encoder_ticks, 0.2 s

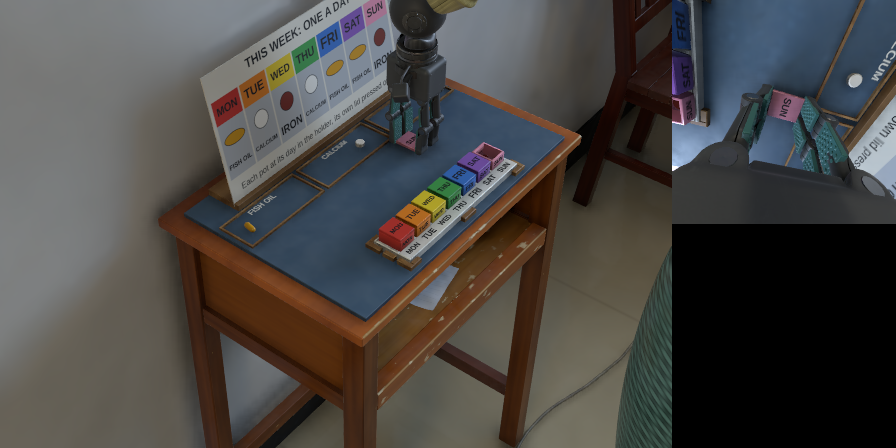R joints 144 16 20 105 -33 -49 -62, 728 -175 831, 0 0 -100, 100 6 0, 39. Torso joints 424. Camera -178 977 1929, 51 -55 -66, -74 -68 -1
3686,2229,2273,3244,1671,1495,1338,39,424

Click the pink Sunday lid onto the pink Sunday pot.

3703,2233,2278,3242,1678,1475,1334,29,424
